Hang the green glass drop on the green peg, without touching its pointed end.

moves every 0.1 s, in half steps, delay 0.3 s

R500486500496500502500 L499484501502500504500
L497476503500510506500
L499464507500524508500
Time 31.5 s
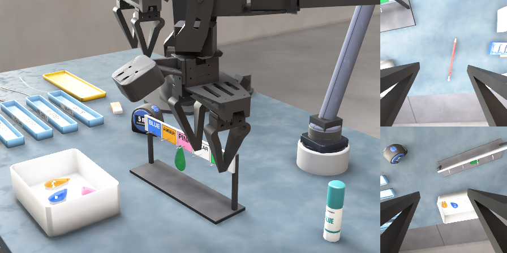C522 R474560488500600501548501412066 L502576409502600500547499412066

L499460513498542511500
L500464518499554516500
L498464523500564518500
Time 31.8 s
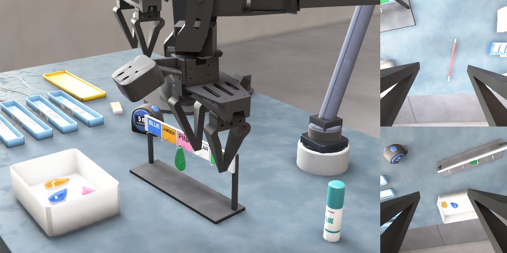C522 R474560488500600501548501412066 L502576409502600500547499412066

L499462526501570523500
L497464530501578523500
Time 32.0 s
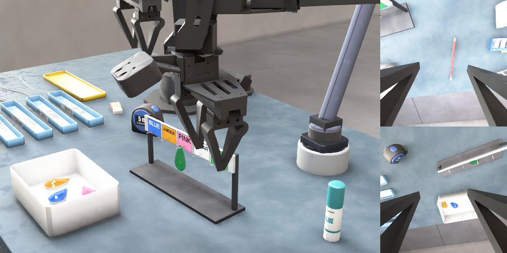C522 R474560488500600501548501412066 L502576409501600499534498406066

L498466536504584522500
L498466541507590522500
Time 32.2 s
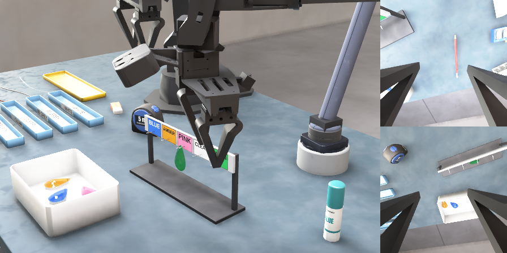C522 R474560488500600501548501412066 L502575411498600499521499402066

L498466547510592522500
L498470550512596522500
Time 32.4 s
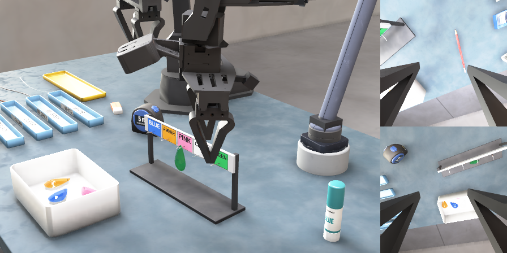C522 R474560488500600501548501412066 L502574413494600499499499400066

L496476553515598522500
L496478553519600520500
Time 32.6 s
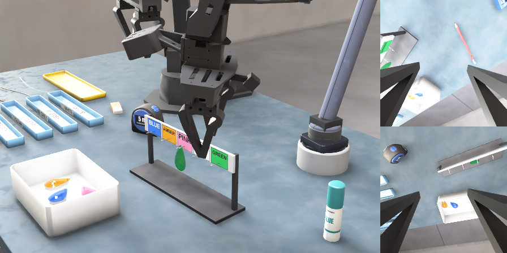C522 R474560488500600501548501412066 L501573417490599503467500405066

L496476553521600519500
L497478548522598514500
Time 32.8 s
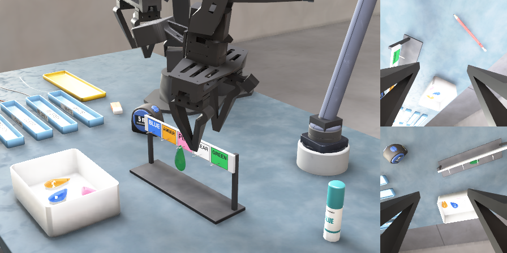C522 R474560488500600501548501412066 L501573419488599508449500414066

L494482546522598512500
L494486543522596506500
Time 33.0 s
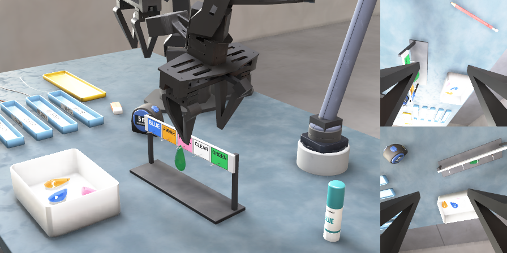C522 R474560488500600501548501412066 L500573424487598516426501433066

L496488540521594503500
L498488536521590500500
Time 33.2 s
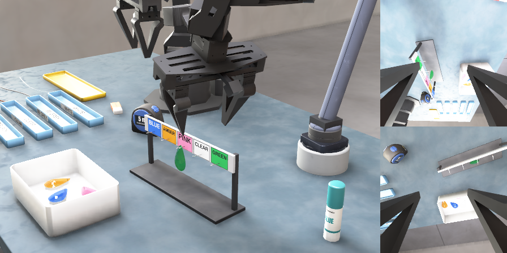C522 R474560488500600501548501412066 L501572428489596524409500458066

L499488531521588497500
L499490528518582495500
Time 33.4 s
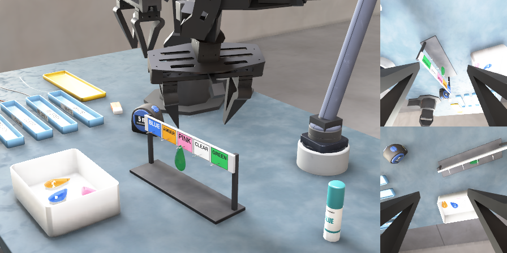C522 R474560488500600501548501412066 L500572432498594533400500492066

L501490525515578495500
L504492522512570495500
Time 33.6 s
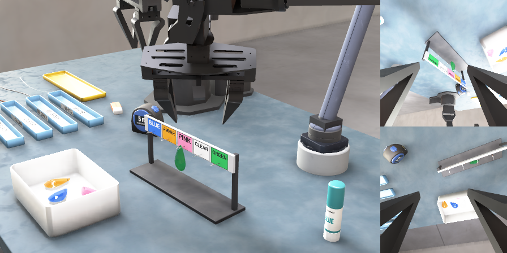C522 R474560488500600501548501412066 L500572435507593537402500519066

L505492521512566495500
L505492518510554495500
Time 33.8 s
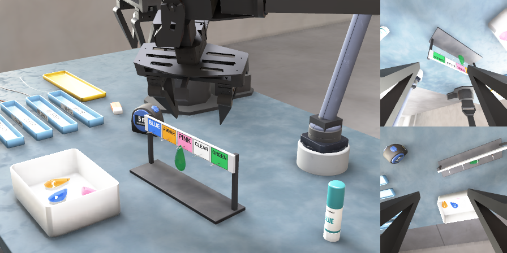C522 R474560488500600501548501412066 L500572436515591538407501536066

L505490512508540497500
L503488508506526500500
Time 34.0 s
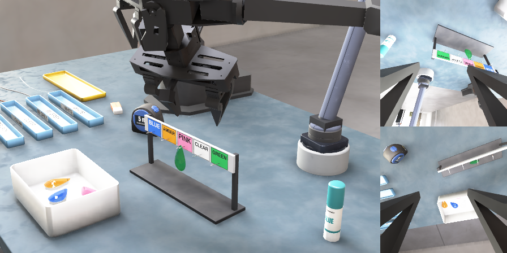C522 R474560488500600501548501412066 L500573437525589537416501555066

L502488507504514501500
hold
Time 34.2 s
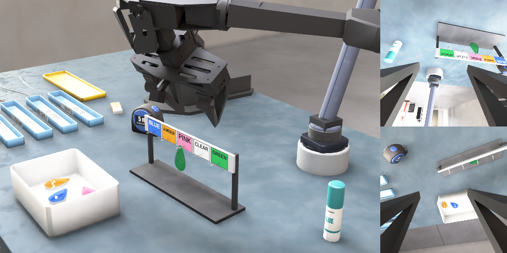C522 R474560488500600501548501412066 L501574439535587534429501570066

L500486506
hold
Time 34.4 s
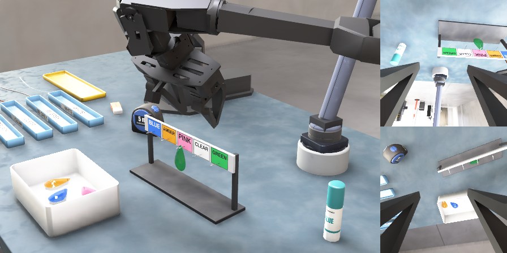C522 R474560488500600501548501412066 L501574439537587533433501574066

L500486506503502503475
L500496506502502504500
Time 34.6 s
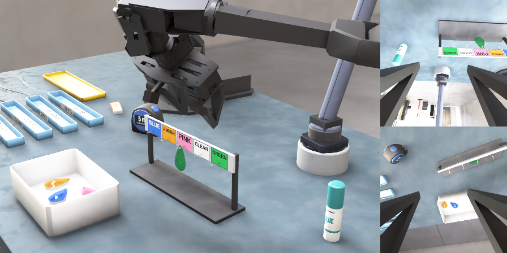C522 R474560488500600501548501412066 L501574439538587532434501575066

L500510506502502507500
L494544516502500510500
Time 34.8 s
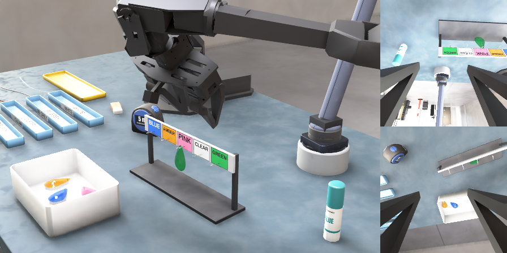C522 R474560488500600501548501412066 L501574439538587532434501575066

L483582531499500513500
L469594553498500517500
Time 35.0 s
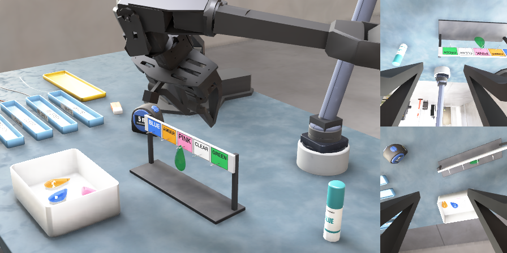C522 R474560488500600501548501412066 L501574439538587532434501575052

L457594574498500517500
L450588592498500517500
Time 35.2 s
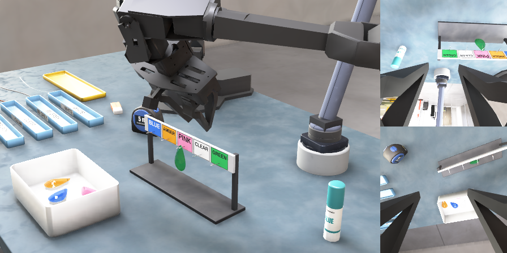C522 R474560488500600501548501412066 L500580440537587532435500576041

L446570602500500518500
L452556602500500518500
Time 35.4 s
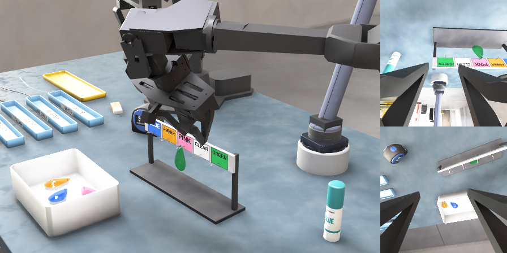C522 R474560488500600501548501412066 L498587444533589531434498575041

L461544594
L482526580
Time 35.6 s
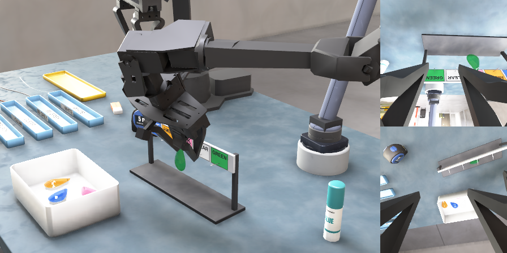C522 R474560488500600501548501412066 L494596451531590530434497575041

L505502563
L518488546
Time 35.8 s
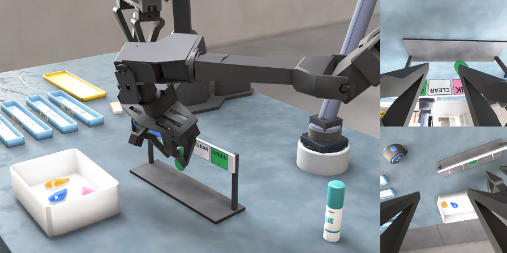C522 R474560488500600501548501412066 L491600457528591530434496575041

L522482533
L515482522
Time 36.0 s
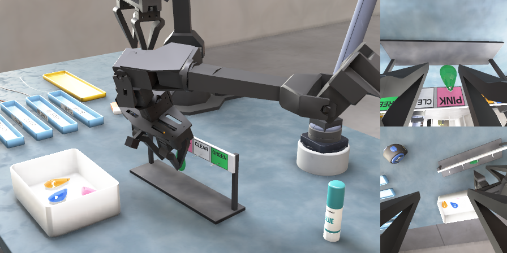C522 R474560488500600501548501412066 L489605464526592529434495575041

hold
hold
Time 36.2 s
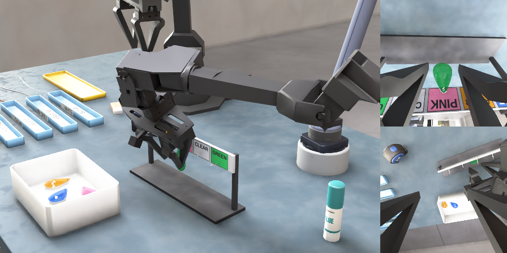C522 R474560488500600501548501412066 L491606468527592529435495576041

hold
hold
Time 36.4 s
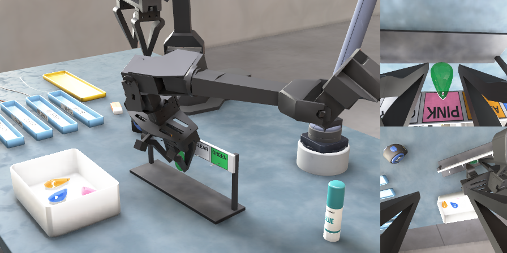C522 R474560488500600501548501412066 L492609469528592528435497576041

L495454503505500510460
hold
